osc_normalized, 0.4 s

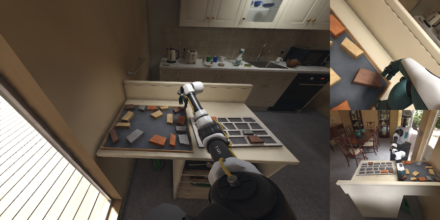R 546 -616 963, -1 1 -100, 94 -34 -1, 53, tips 15 13 124, 24 81 125, 6 81 125, -10 40 67, -21 39 60. Base. Head -38 36. Camera 78 -60 1463, 62 -49 -61, -61 -79 2

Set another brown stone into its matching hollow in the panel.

[0.172, 0.081, 0.000, -0.001, -0.008, 0.405, -0.12, 0.000, 0.000, 0.000, 0.000, 0.000, 0.000, 0.000, 0.000, 0.000, 0.000, 0.000, 0.000, 0.000, 0.000, 0.000, 0.000, 0.000, 0.000, 0.000, 0.000]
